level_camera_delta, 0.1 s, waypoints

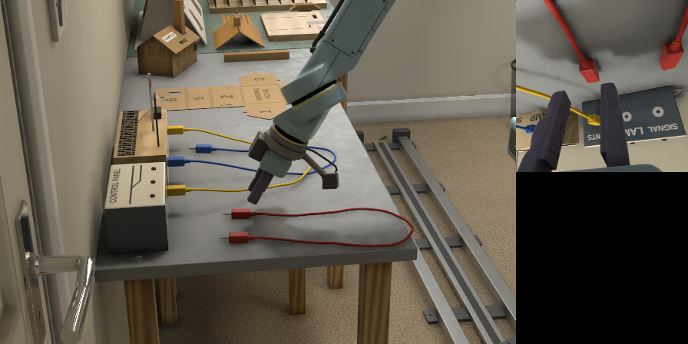R -19 602 1229, -48 88 1, -2 0 -100, 29. Camera 651, -1 42 91, 100 2 0

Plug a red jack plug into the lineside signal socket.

R485518502500498500500
